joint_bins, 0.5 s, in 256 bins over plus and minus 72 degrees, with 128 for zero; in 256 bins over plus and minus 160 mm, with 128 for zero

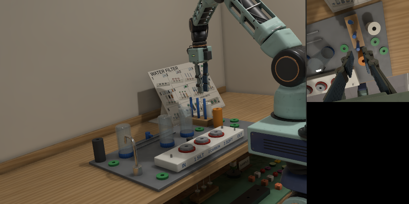R joints 5 40 -28 80 19 65 -35, 555 -222 1050, 0 -1 -100, -1 -100 1, 25. Torso joints 418. Base. Camera -394 953 1353, 72 -66 -22, -69 -72 -11

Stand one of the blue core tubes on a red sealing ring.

130 134 131 133 130 117 126 47 128 128 128 128
